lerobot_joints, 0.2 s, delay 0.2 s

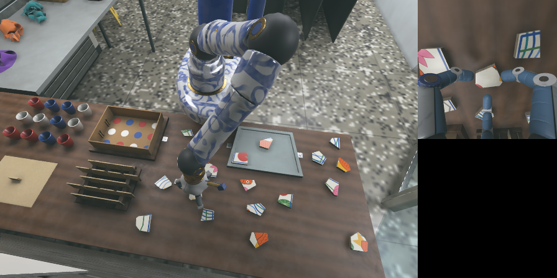R joints -41 56 -46 116 66 40 -14, 466 24 27, 0 -2 -100, 82 -58 1, 52, tips 0 -34 135, 30 17 135, -29 17 135. Torso joints 587. Base. Camera 684 108 753, -52 -8 -85, -15 99 0
{"j1.pos": -41.2, "j2.pos": 55.7, "j3.pos": -45.9, "j4.pos": 115.8, "j5.pos": 65.8, "j6.pos": 39.5, "j7.pos": -13.6, "grip.pos": 37, "thumb_x.pos": 0.0, "thumb_y.pos": -34.3, "thumb_z.pos": 135.1, "index_x.pos": 29.9, "index_y.pos": 17.0, "index_z.pos": 135.1, "middle_x.pos": -29.5, "middle_y.pos": 17.1, "middle_z.pos": 135.2, "t1.pos": 587.4, "forward.pos": 0.0, "left.pos": 0.0, "turn_left.pos": 0.0}

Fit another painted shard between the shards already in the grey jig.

{"j1.pos": -40.3, "j2.pos": 58.3, "j3.pos": -44.3, "j4.pos": 115.1, "j5.pos": 69.1, "j6.pos": 38.5, "j7.pos": -15.8, "grip.pos": 37, "thumb_x.pos": 0.0, "thumb_y.pos": -34.7, "thumb_z.pos": 135.1, "index_x.pos": 29.5, "index_y.pos": 16.7, "index_z.pos": 134.7, "middle_x.pos": -29.9, "middle_y.pos": 17.5, "middle_z.pos": 135.6, "t1.pos": 588.0, "forward.pos": 0.1, "left.pos": -0.2, "turn_left.pos": 0.0}
